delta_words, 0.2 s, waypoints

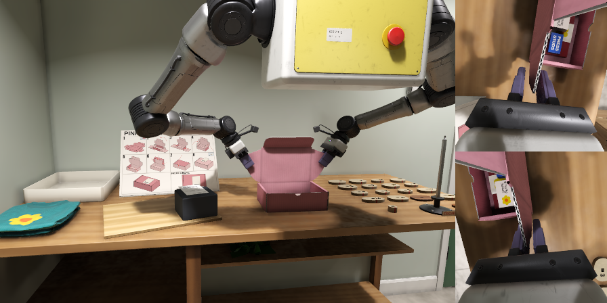R 389 213 1141, -57 82 -5, -13 -3 99, 11. L 82 214 1103, 57 82 10, 12 3 -99, 23. Base. Camera 366, 0 15 99, 100 -1 0

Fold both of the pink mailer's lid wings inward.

R right 1 up 1 near 1 tipaway 0 close 10 L left 1 down 1 tipaway 0 close 23
